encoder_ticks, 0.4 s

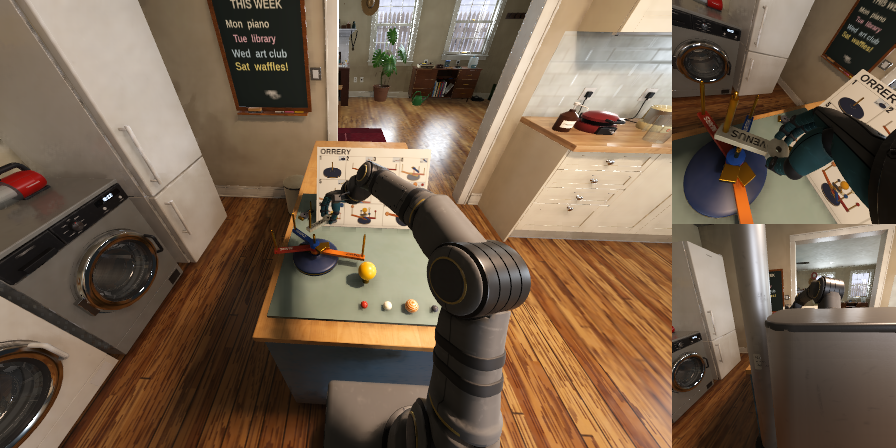R joints 7 25 27 79 17 46 -18, 551 212 1034, -15 27 -95, 87 50 0, 25, tips 13 22 104, 21 58 105, 5 59 105. Torso joints 495. Base. Head 3 41. Camera 24 163 1475, 75 4 -66, 5 -100 0
2131,2334,2358,2951,2243,2568,1844,25,13,22,104,21,58,105,5,59,105,495,0,0,2048,2080,2520

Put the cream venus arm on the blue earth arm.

2115,2340,2381,2927,2243,2607,1817,10,16,52,91,18,43,100,5,44,99,495,0,0,2048,2079,2520
